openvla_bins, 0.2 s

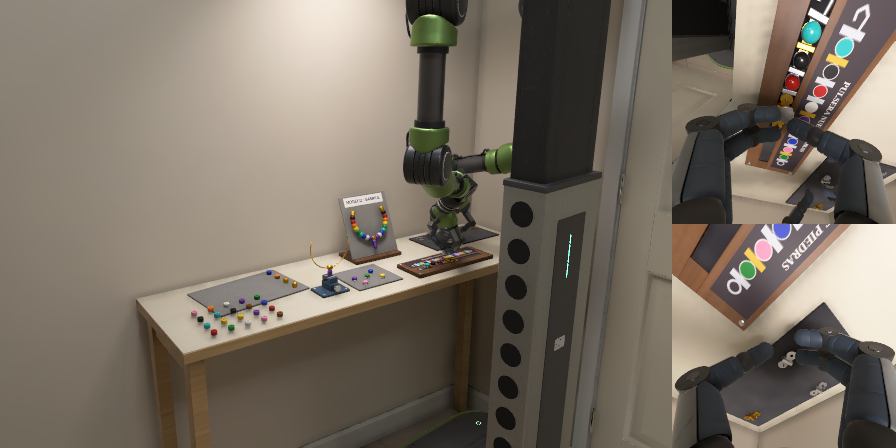R 397 39 2074, -1 95 31, -100 -3 7, 21, tips 0 -19 130, 12 19 130, -12 18 131. L 344 86 1916, 14 93 33, -71 -14 69, 5, tips 0 12 129, 12 -12 131, -12 -9 130. Base. Camera 1487, -1 -96 -29

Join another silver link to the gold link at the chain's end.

130 127 141 129 187 145 42 128 128 128 128 128 128 128 128 128 128 128 128 128 128 128 4 128 128 128 128 128 128 128 128 128 128 128 128
